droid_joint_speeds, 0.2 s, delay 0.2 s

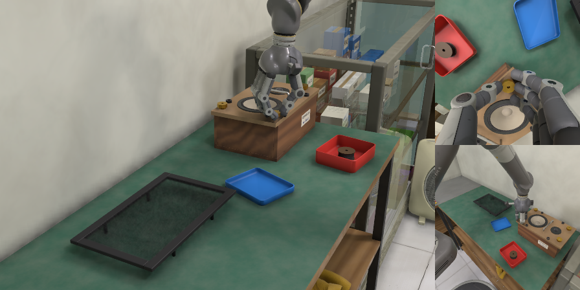R joints 34 38 14 105 -20 41 -55, 571 -198 149, 6 3 -100, 88 48 7, 23, tips 0 -22 176, 30 15 176, 0 24 179, -30 17 177. Torso joints 843. Base. Camera 378 1218 683, 22 -88 -41, -97 -24 -1

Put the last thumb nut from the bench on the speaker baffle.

[-0.58, -0.04, -0.59, 0.04, 0.35, -0.09, 1.87, 0.95, 0.000, -0.006, 0.002, 0.000, 0.000, 0.000, 0.000, -0.008, -0.002, 0.000, 0.000, 0.000, 0.000, 0.000, 0.000, 0.00]
